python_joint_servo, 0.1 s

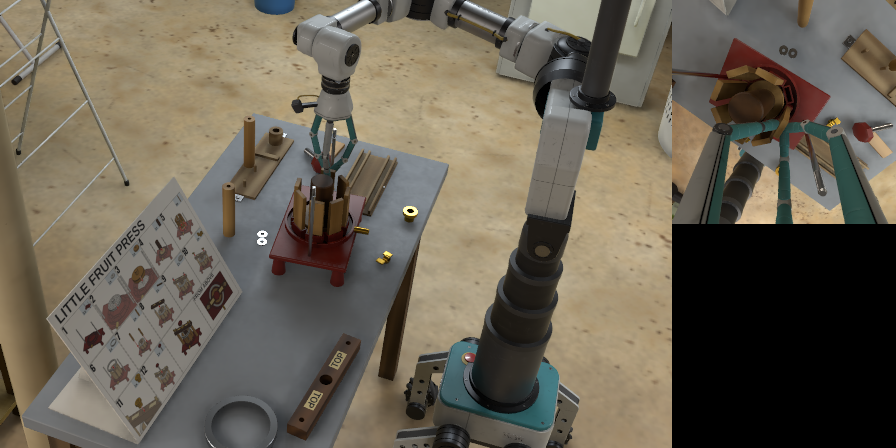R joints 99 22 -91 91 -82 88 -26, 495 45 170, -2 8 -100, 9 -99 -8, 5, tips 0 -14 199, 4 4 198, -5 4 198. Torso joints 337. Base. Camera 119 1560 1378, 17 -73 -66, -96 -28 7
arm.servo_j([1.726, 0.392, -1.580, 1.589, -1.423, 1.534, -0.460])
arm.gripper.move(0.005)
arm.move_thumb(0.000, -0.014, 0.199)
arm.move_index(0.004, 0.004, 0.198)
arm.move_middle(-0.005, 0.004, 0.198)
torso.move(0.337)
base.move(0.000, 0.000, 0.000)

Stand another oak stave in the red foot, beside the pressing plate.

arm.servo_j([1.719, 0.392, -1.584, 1.589, -1.430, 1.528, -0.461])
arm.gripper.move(0.000)
arm.move_thumb(0.000, -0.013, 0.199)
arm.move_index(0.003, 0.003, 0.198)
arm.move_middle(-0.005, 0.003, 0.197)
